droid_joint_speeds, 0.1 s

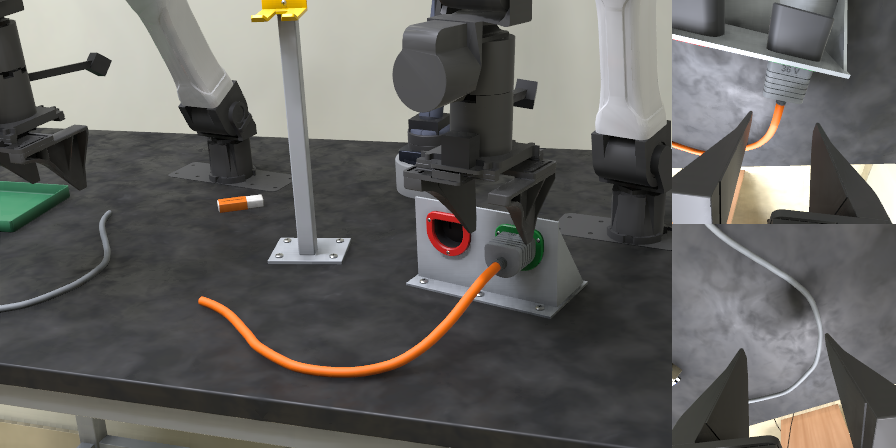R joints 0 27 72 83 89 0, 399 -295 115, -4 2 -100, 1 100 2, 75. L joints 11 8 99 70 90 7, 334 240 106, 6 -1 -100, 7 100 -1, 58. Camera 1215 615 503, -78 -50 -37, -51 86 -7

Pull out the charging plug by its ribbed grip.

[0.00, 0.00, 0.00, 0.00, 0.00, 0.00, 0.00, 0.07, -0.17, 0.52, -0.21, 0.02, 0.08, 0.23]
